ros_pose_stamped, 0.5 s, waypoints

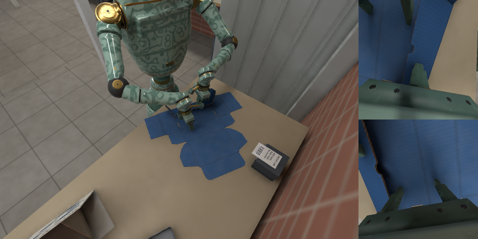R 457 -77 16, 3 17 -99, 98 -18 0, 80. L 385 43 37, -1 -14 -99, -99 16 -1, 0. Base. Camera 917 -411 836, -50 30 -81, 54 84 -2
right_pose: {position: {x: 0.4575, y: -0.0766, z: 0.0162}, orientation: {x: -0.764, y: -0.640, z: -0.066, w: 0.055}}
right_gripper: {position: 0.0797}
left_pose: {position: {x: 0.3852, y: 0.0426, z: 0.0369}, orientation: {x: 0.647, y: -0.759, z: 0.050, w: 0.052}}
left_gripper: {position: 0.0000}
base: {forward: 0.0000, left: 0.0000, turn_left: 0.000}

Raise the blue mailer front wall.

right_pose: {position: {x: 0.4575, y: -0.0784, z: 0.0070}, orientation: {x: -0.764, y: -0.639, z: -0.065, w: 0.054}}
right_gripper: {position: 0.0800}
left_pose: {position: {x: 0.3831, y: 0.0438, z: 0.0302}, orientation: {x: 0.647, y: -0.759, z: 0.044, w: 0.056}}
base: {forward: -0.0003, left: 0.0001, turn_left: 0.000}
